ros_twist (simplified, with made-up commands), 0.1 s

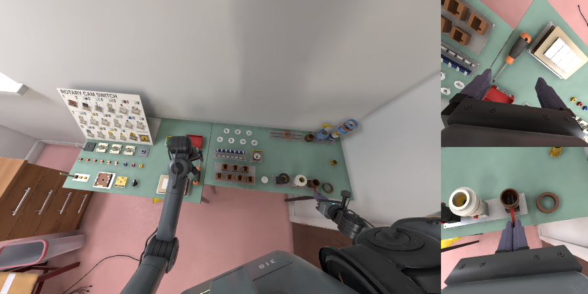R 108 -495 52, 50 -24 -83, -43 -90 0, 6. L 461 46 126, 0 0 -100, 0 100 0, 94. Base. Camera 215 -19 821, 37 -13 -92, -33 -94 0

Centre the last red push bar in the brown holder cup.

right_twist: {linear: {x: 0.058, y: -0.030, z: 0.000}, angular: {x: 0.00, y: 0.00, z: 0.00}}
right_gripper: {position: 0.000}
left_twist: {linear: {x: 0.000, y: 0.000, z: 0.000}, angular: {x: 0.00, y: 0.00, z: 0.00}}
left_gripper: {position: 0.094}
cmd_vel: {linear: {x: 0.000, y: 0.000}, angular: {z: 0.00}}
